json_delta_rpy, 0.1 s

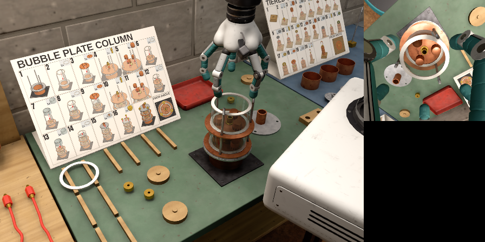R 408 -96 257, 0 0 -100, 96 -28 0, 115, tips 0 -66 147, 62 -20 147, 39 53 147, -38 53 147, -63 -20 147. Base. Camera 38 544 679, 51 -62 -60, -77 -64 0

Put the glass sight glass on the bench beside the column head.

{"arm": {"position": {"x": -0.5, "y": 0.1, "z": -8.4}}}
